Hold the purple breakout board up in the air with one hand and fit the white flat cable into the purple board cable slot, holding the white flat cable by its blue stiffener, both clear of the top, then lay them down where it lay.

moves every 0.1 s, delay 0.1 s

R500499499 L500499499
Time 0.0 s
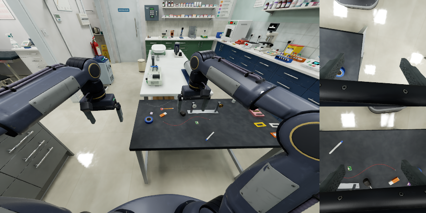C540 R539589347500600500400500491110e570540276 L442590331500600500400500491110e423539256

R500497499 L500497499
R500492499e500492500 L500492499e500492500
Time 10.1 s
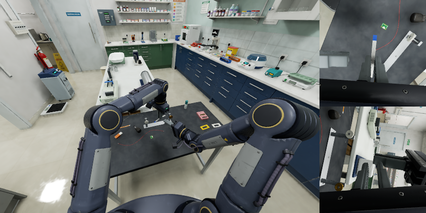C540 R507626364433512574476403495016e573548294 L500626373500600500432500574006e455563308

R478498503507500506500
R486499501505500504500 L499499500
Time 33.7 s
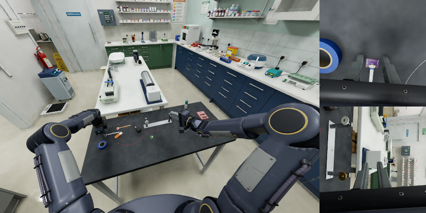C540 R519621376436526572482403519016e578547287 L391680376500600500471500596042e400586306

hold
L501494499
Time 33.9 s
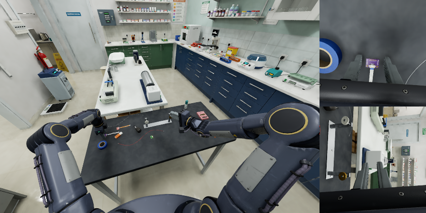C540 R519621376436526572482403519016e578547287 L391680376500600500471500596042e400586306

L501486499
L501477499
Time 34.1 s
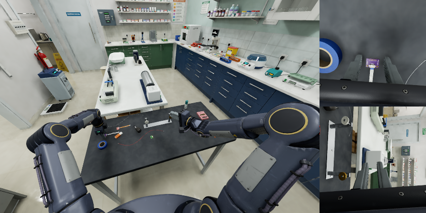C540 R519621376436526572482403519016e578547287 L391680376500600500471500596042e400585306

L500470499
L500465499
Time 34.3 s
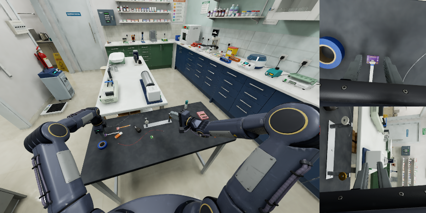C540 R519621376436526572482403519016e579547287 L391677376500600500471500596042e401583305

L500464499
L500469499
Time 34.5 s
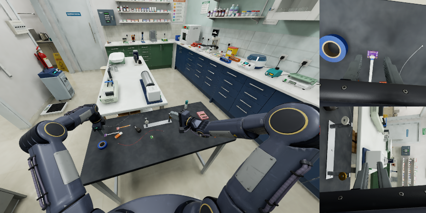C540 R519621376436526572482403519016e578547287 L391668376500600500471500596042e401580303

L501478499
L501487499
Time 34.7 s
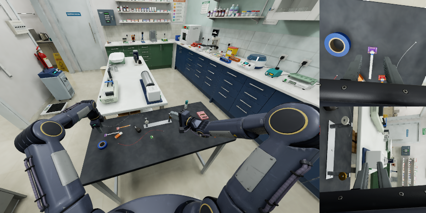C540 R519621376436526572482403519016e578547287 L391662376500600500471499596042e402577302

L500494499
hold
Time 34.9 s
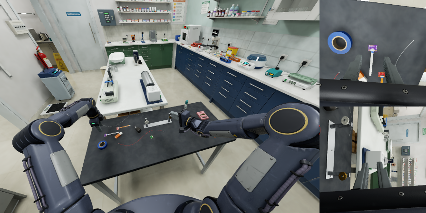C540 R519621376436526572482403519016e578547287 L391658376500600500471500596042e402575301

hold
hold
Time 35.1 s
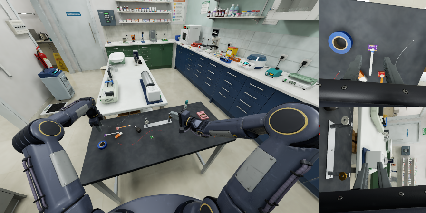C540 R519621376436526572482403519016e578547287 L391658376500600500471500596042e402575301

hold
hold
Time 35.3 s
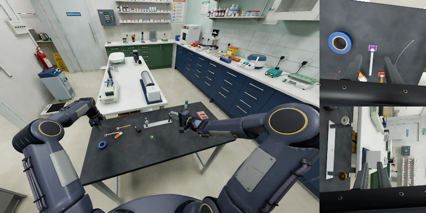C540 R519621376436526572482403519016e578547287 L391658376500600500471500596042e402575301

hold
hold
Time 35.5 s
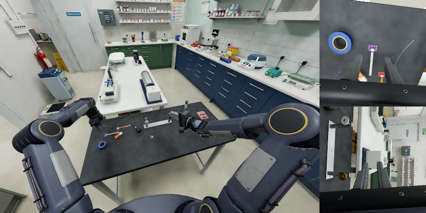C540 R519621376436526572482403519016e578547287 L391658376500600500471500596042e402575301

hold
hold
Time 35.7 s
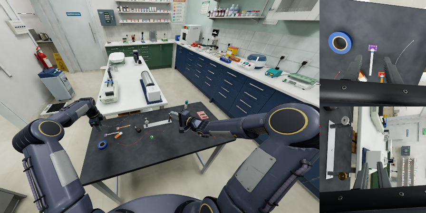C540 R519621376436526572482403519016e578547287 L391658376500600500471500596042e402575301

done
